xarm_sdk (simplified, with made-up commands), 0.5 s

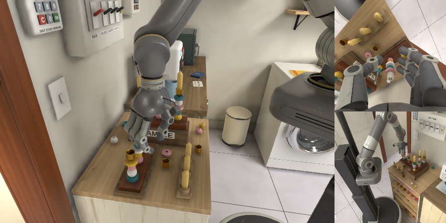R 377 409 175, 1 1 -100, 1 100 1, 40, tips 0 -33 176, 30 30 178, 0 31 178, -30 31 178. Base. Camera -44 728 564, 65 -59 -48, -66 -75 2
arm.set_servo_cartesian([377.0, 408.7, 175.1, 179.6, 0.5, 179.2])
arm.set_gripper_position(225)
arm.move_thumb(0.0, -32.6, 175.9)
arm.move_index(30.3, 30.1, 178.2)
arm.move_middle(0.0, 31.0, 178.3)
arm.move_ring(-30.3, 30.6, 177.9)
base.move(0.0, 0.0, 0.0)

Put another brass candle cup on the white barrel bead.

arm.set_servo_cartesian([386.3, 353.4, 115.8, 180.1, 0.1, 223.1])
arm.set_gripper_position(226)
arm.move_thumb(0.0, -33.0, 176.2)
arm.move_index(30.3, 30.4, 178.3)
arm.move_middle(0.0, 31.4, 178.2)
arm.move_ring(-30.3, 30.7, 177.9)
